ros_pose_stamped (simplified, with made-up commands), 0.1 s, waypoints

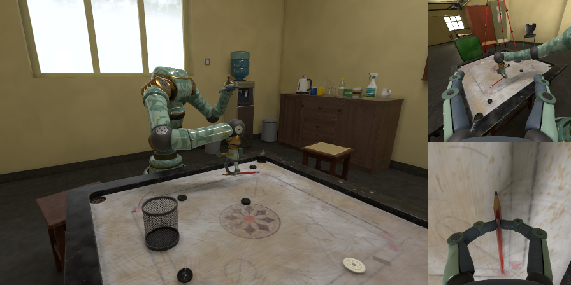R 399 -281 696, -8 -12 -99, -73 69 -3, 2, tips 0 -8 84, 0 5 85. L 328 70 983, 20 -98 -7, -96 -19 -19, 83, tips 0 50 96, 0 -49 97. Camera 547 -1067 1043, -25 93 -27, 97 25 -1
right_pose: {position: {x: 0.3991, y: -0.2808, z: 0.6965}, orientation: {x: 0.394, y: -0.916, z: 0.042, w: 0.060}}
right_gripper: {position: 0.0020}
right_thumb: {thumb_x: 0.0000, thumb_y: -0.0076, thumb_z: 0.0838}
right_index: {index_x: 0.0000, index_y: 0.0053, index_z: 0.0847}
left_pose: {position: {x: 0.3278, y: 0.0698, z: 0.9830}, orientation: {x: 0.521, y: -0.514, z: 0.568, w: 0.377}}
left_gripper: {position: 0.0832}
left_thumb: {thumb_x: 0.0000, thumb_y: 0.0497, thumb_z: 0.0964}
left_index: {index_x: 0.0000, index_y: -0.0494, index_z: 0.0967}

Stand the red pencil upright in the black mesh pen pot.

right_pose: {position: {x: 0.3956, y: -0.2914, z: 0.7288}, orientation: {x: 0.402, y: -0.910, z: 0.065, w: 0.076}}
right_gripper: {position: 0.0000}
right_thumb: {thumb_x: 0.0000, thumb_y: 0.0018, thumb_z: 0.0771}
right_index: {index_x: 0.0000, index_y: -0.0100, index_z: 0.0727}
left_pose: {position: {x: 0.3276, y: 0.0693, z: 0.9829}, orientation: {x: 0.521, y: -0.515, z: 0.567, w: 0.377}}
